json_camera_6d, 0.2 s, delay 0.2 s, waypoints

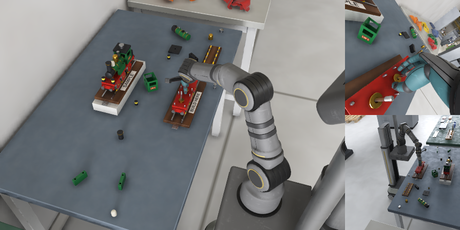R 53 -110 1415, 1 67 74, 5 -74 67, 29, tips 12 18 104, 20 60 106, 5 60 105. Base. Camera 1061, -1 -68 -74
{"arm": {"position": [0.053, -0.110, 1.415], "rotation": [-0.999, -0.032, 0.041, 0.051, -0.740, 0.670], "gripper": 0.029, "thumb": [0.012, 0.018, 0.104], "index": [0.020, 0.060, 0.106], "middle": [0.005, 0.060, 0.105]}, "base": [0.000, 0.000, 0.000]}

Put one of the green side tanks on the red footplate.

{"arm": {"position": [0.032, -0.135, 1.358], "rotation": [-0.999, -0.032, 0.041, 0.051, -0.741, 0.670], "gripper": 0.030, "thumb": [0.012, 0.018, 0.104], "index": [0.019, 0.060, 0.106], "middle": [0.005, 0.060, 0.105]}, "base": [0.000, 0.000, 0.000]}
